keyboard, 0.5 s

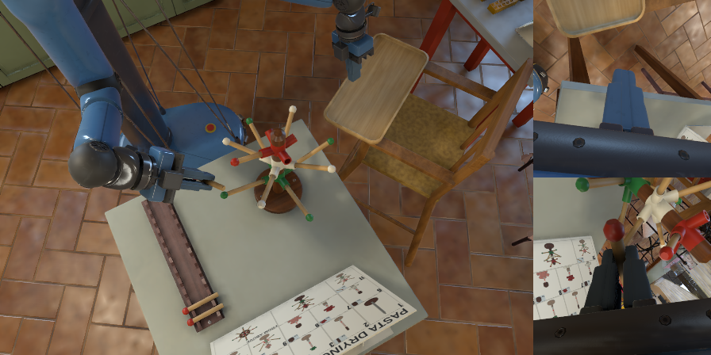R -145 765 305, 71 69 14, 28 -46 84, 10. L 201 881 642, 19 95 -23, 58 -30 -76, 0. Base. Camera 1859, -3 93 38, 100 3 0

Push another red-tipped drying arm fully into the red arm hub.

R> d26 r45 w41 i18 e9 l2 x3
